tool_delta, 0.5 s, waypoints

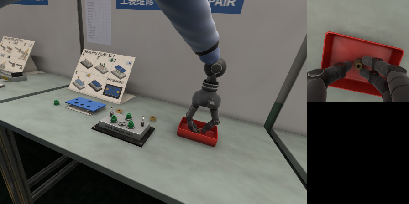R 237 317 541, 0 100 0, -98 0 20, 19, tips 0 -25 176, 15 19 178, -15 15 177. Base. Camera 351, 4 37 93, 99 -11 0

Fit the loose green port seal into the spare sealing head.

R500500500500500500505t500500500i500499500m500509501 B500500500
